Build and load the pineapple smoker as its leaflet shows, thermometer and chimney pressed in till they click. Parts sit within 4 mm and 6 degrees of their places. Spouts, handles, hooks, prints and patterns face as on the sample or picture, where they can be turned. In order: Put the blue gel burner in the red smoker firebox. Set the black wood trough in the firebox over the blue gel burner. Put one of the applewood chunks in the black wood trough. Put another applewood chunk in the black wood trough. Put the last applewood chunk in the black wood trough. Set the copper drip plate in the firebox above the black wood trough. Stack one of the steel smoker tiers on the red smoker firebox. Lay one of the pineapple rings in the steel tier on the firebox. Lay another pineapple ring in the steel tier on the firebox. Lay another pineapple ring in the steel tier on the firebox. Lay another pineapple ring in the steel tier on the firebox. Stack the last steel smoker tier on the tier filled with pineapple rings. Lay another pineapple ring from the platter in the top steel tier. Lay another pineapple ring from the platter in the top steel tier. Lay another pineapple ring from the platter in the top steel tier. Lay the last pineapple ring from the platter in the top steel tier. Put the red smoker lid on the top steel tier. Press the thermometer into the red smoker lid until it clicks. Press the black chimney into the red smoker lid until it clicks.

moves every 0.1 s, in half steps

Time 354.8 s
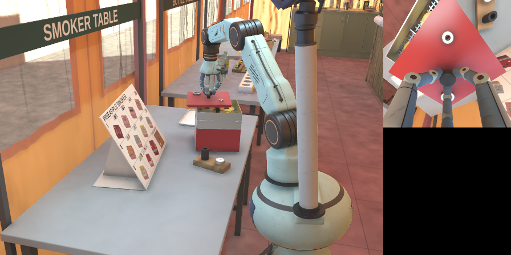C522 R518636694501600500403501476026t500481646i518511646m480512647e543557610

R518502553502494501500
R511500532
R505496513
R501492503
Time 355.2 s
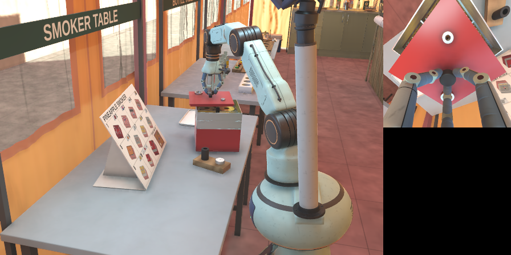C522 R520638700500600500404500474026t500481646i518511646m480512647e544564616

hold
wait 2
R501492498
hold
hold
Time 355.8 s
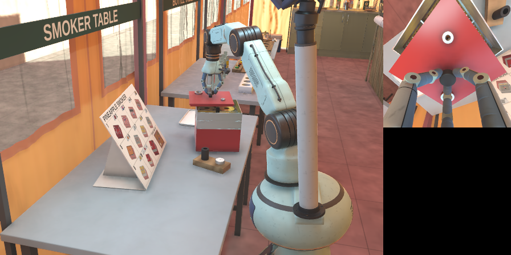C522 R520638700500600500403501474026t500481646i518511646m480512647e544564617

R514492485
R527494473
R533492469
R530492470499498502500i478490488m525486485
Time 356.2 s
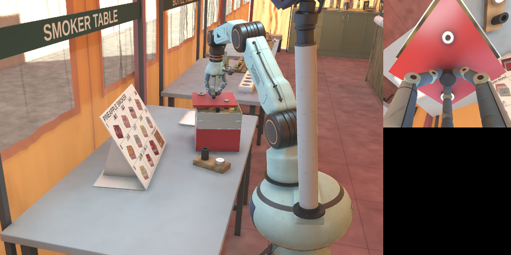C522 R525638696500600500403500474026t500481646i518511646m480512647e546559612

R526494475
R520496481
R510504489
R503514495
